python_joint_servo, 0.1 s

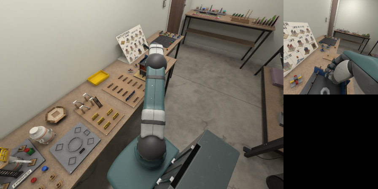R joints 50 55 57 20 43, 602 -594 168, 50 4 -86, 12 -99 3, 0, tips 15 39 124, 23 52 125, 5 53 125. Torso joints 643. Base. Head -45 50. Camera -6 119 732, 45 -45 -77, -71 -71 0
arm.servo_j([0.872, 0.953, 1.001, 0.356, 0.752])
arm.gripper.move(0.000)
arm.move_thumb(0.015, 0.039, 0.124)
arm.move_index(0.023, 0.052, 0.125)
arm.move_middle(0.005, 0.053, 0.125)
torso.move(0.643)
base.move(0.000, 0.000, 0.000)
head.move(-0.785, 0.874)

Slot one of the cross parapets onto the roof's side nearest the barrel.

arm.servo_j([0.870, 0.988, 0.929, 0.434, 0.731])
arm.move_thumb(0.018, 0.059, 0.115)
arm.move_index(0.021, 0.041, 0.121)
arm.move_middle(0.005, 0.044, 0.120)
